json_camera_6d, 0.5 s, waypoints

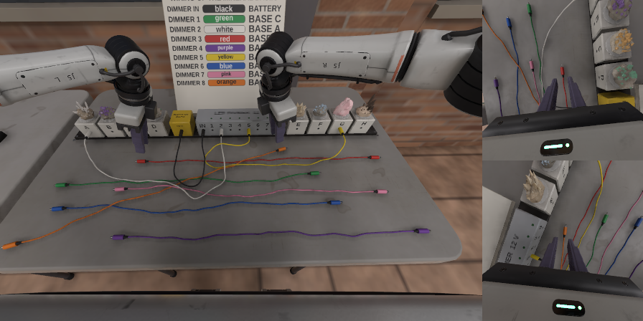R 113 -81 586, 18 48 86, 30 81 -51, 26. L -296 -47 561, -29 59 75, -5 -79 61, 26. Base. Head 0 53. Camera 505, 0 -61 -79
{"right": {"position": [0.113, -0.081, 0.586], "rotation": [0.938, -0.346, -0.001, 0.297, 0.808, -0.509], "gripper": 0.026}, "left": {"position": [-0.296, -0.047, 0.561], "rotation": [-0.955, -0.143, -0.260, -0.046, -0.794, 0.606], "gripper": 0.026}, "base": [0.000, 0.000, 0.000], "head": [0.001, 0.919]}

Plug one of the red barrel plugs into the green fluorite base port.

{"right": {"position": [0.113, -0.077, 0.592], "rotation": [0.938, -0.346, -0.002, 0.296, 0.806, -0.513], "gripper": 0.026}, "left": {"position": [-0.298, -0.042, 0.568], "rotation": [-0.955, -0.139, -0.261, -0.050, -0.794, 0.606], "gripper": 0.026}, "base": [0.000, 0.000, 0.000], "head": [0.004, 0.919]}
